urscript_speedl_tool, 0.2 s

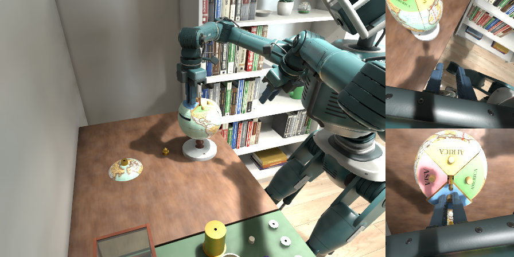R -8 388 800, -1 100 0, 57 0 -82, 11. L 233 347 729, -26 88 40, 83 -1 56, 26. Base. Camera 616, 0 53 85, 100 1 0

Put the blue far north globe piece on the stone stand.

speedl(in_tool([0.000, 0.002, 0.037, 0.00, 0.00, 0.00]), a=5) # right
rq_move(255) # right
speedl(in_tool([0.000, 0.000, 0.000, 0.00, 0.00, 0.00]), a=5) # left
rq_move(195) # left
set_base([0.000, 0.000, 0.00])
